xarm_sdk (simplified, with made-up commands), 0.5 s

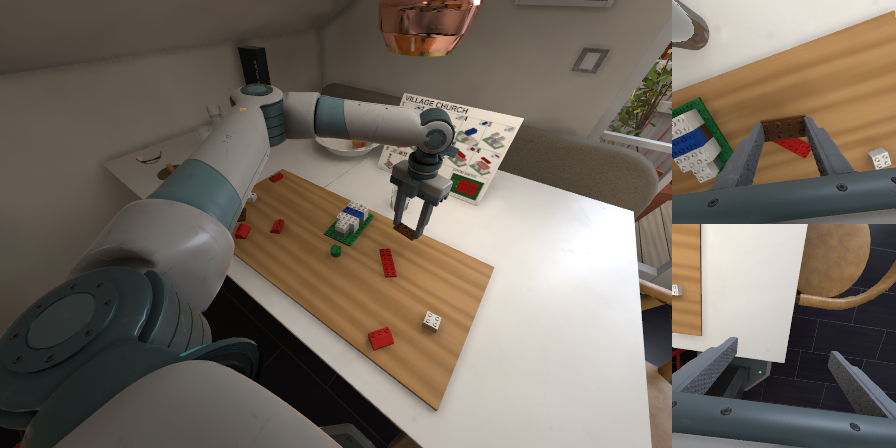R 420 -311 331, 0 0 -100, 0 -100 0, 128. L 616 203 107, 0 0 -100, -17 -98 0, 57. Base. Head 38 43. Camera 120 51 575, 57 45 -69, 62 -78 0
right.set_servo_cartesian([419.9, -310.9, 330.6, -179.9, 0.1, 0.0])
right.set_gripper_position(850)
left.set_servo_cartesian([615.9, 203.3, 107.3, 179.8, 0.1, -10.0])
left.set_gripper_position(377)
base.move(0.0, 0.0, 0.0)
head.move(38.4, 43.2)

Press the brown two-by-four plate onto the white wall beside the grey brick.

right.set_servo_cartesian([420.0, -310.4, 330.8, -180.0, 0.2, 0.0])
left.set_servo_cartesian([599.0, 344.0, 112.5, 179.8, 0.3, 2.6])
left.set_gripper_position(310)
